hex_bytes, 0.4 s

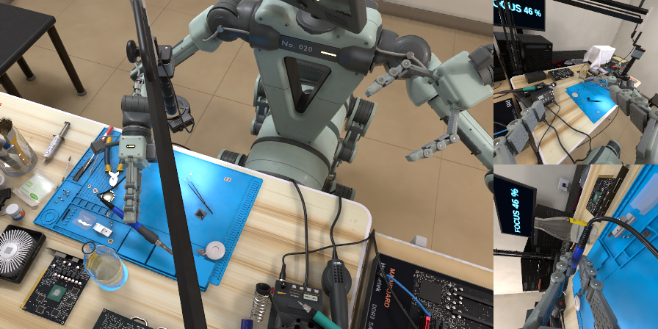R -237 743 371, 2 32 -95, -4 95 32, 15. L 237 509 419, -85 34 -40, -51 -41 75, 116. Camera 821, 0 83 56, 100 0 0

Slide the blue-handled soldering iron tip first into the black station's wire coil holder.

3C86BB968A85B2A62FFFF800800800800800800000
